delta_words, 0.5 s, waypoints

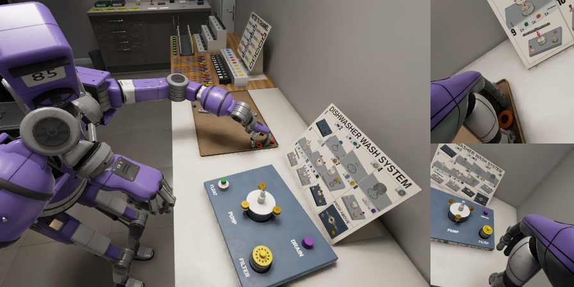R -136 398 260, 0 100 0, 99 0 -10, 39, tips 15 20 125, 24 74 126, 6 74 126, -10 40 66. L 205 711 793, 0 100 1, -95 0 -31, 41, tips 15 -18 125, 24 -75 126, 6 -75 126, -10 -41 66. Base. Camera 730, 0 66 75, 100 1 0

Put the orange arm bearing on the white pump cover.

R right 0 open 1t500500500i500500500r500500500 L down 3 close 12t501494500i500506500m500506500r500499499
